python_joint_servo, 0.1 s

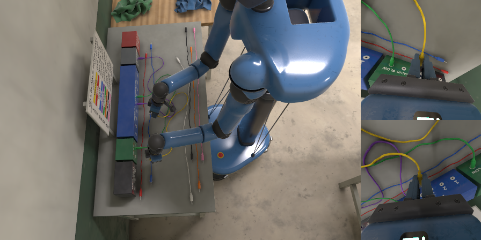R joints -37 12 95 -3 -90 56, 479 75 932, 26 14 -95, 30 93 22, 11. L joints 14 4 106 0 -97 0, 487 320 930, 21 6 -98, -25 97 0, 12. Torso joints 771. Base. Camera 276 700 2343, 4 -38 -92, -100 4 -6
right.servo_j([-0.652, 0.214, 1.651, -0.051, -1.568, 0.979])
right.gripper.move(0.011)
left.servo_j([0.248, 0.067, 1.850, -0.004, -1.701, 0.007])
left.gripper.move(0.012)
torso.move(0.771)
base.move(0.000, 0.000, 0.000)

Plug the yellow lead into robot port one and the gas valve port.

right.servo_j([-0.679, 0.302, 1.507, 0.004, -1.488, 0.880])
right.gripper.move(0.000)
left.servo_j([0.231, 0.090, 1.800, 0.018, -1.676, -0.089])
left.gripper.move(0.000)
